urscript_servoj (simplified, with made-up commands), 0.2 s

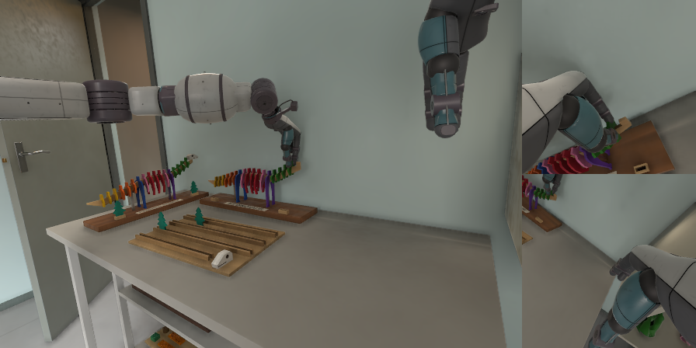R joints 44 139 -41 116 -32 21 155, 517 -620 327, 0 0 -100, 100 0 0, 119, tips 21 -14 152, 30 130 154, 6 130 155. L joints 120 -1 -90 57 55 -69 63, 954 -203 200, 5 0 -100, -100 2 -5, 3, tips 21 -40 153, 24 -73 155, 9 -56 79. Torso joints 388. Base. Camera 90 -601 338, 84 51 -18, 51 -86 -6
right: servoj([0.7639, 2.4198, -0.7133, 2.0255, -0.5532, 0.3698, 2.7101])
right: rq_move(0)
right: set_thumb([0.021, -0.014, 0.152])
right: set_index([0.030, 0.130, 0.154])
right: set_middle([0.006, 0.130, 0.155])
left: servoj([2.0918, -0.0089, -1.5736, 0.9880, 0.9548, -1.1988, 1.1020])
left: rq_move(248)
left: set_thumb([0.021, -0.040, 0.153])
left: set_index([0.024, -0.073, 0.155])
left: set_middle([0.009, -0.056, 0.079])
set_torso([0.388])
set_base([0.000, 0.000, 0.0000])

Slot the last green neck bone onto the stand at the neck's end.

right: servoj([0.7631, 2.4196, -0.7125, 2.0247, -0.5531, 0.3703, 2.7102])
left: servoj([2.0927, -0.0091, -1.5719, 0.9881, 0.9552, -1.2013, 1.1002])
left: rq_move(243)
left: set_index([0.023, -0.075, 0.155])
set_base([0.000, 0.000, -0.0001])
